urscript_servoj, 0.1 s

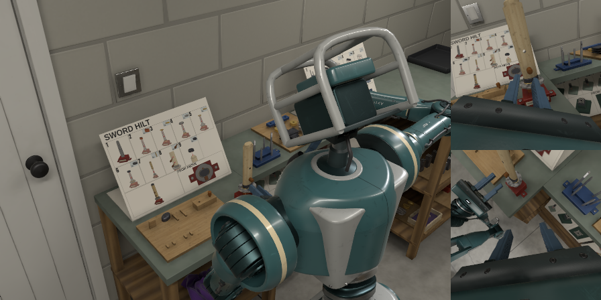R joints 100 93 -99 116 -73 68 -38, 390 -352 1007, 25 40 -88, 86 -51 0, 55. L joints 27 -7 -87 82 -66 -80 -118, 419 -155 909, 99 -13 4, -9 -88 -47, 25. Torso joints 412. Base. Camera -384 627 1791, 65 -53 -55, -64 -77 -1
servoj([1.7460, 1.6163, -1.7272, 2.0320, -1.2738, 1.1913, -0.6705]) # right
rq_move(128) # right
servoj([0.4642, -0.1251, -1.5149, 1.4378, -1.1467, -1.3914, -2.0667]) # left
rq_move(198) # left
set_torso([0.412])
set_base([0.000, 0.000, 0.0000])

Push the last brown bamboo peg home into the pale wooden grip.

servoj([0.4569, -0.1063, -1.4135, 1.5599, -0.9744, -1.3841, -2.2078]) # left
rq_move(191) # left
set_base([0.000, 0.000, 0.0001])
